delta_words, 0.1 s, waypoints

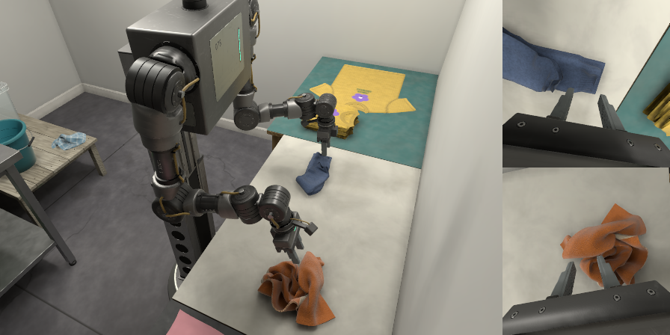R 106 859 583, 33 94 -9, -32 2 -95, 40. L 281 906 1120, 10 99 -2, 38 -2 92, 46. Base. Camera 1772, -2 67 75, 100 3 0

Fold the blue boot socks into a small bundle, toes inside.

R right 0 tipaway 0 L right 5 up 1 away 9 tipaway 1 ccw 2 B500500500
